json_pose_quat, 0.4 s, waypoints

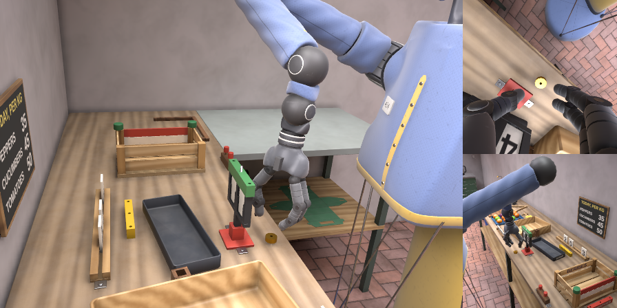R 486 144 78, 13 12 -98, -76 65 -2, 53, tips 0 -40 177, 15 35 178, -15 35 178. Base. Camera 681 944 560, -9 -92 -38, -100 8 6
{"arm": {"position": [0.486, 0.144, 0.078], "rotation": [0.086, -0.417, 0.904, 0.027], "gripper": 0.053, "thumb": [0.000, -0.040, 0.177], "index": [0.015, 0.035, 0.178], "middle": [-0.015, 0.035, 0.178]}, "base": [0.000, 0.000, 0.000]}

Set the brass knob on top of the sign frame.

{"arm": {"position": [0.487, 0.146, 0.039], "rotation": [0.003, -0.419, 0.908, 0.004], "gripper": 0.039, "thumb": [0.000, -0.033, 0.177], "index": [0.015, 0.028, 0.178], "middle": [-0.015, 0.027, 0.178]}, "base": [0.000, -0.001, 0.000]}
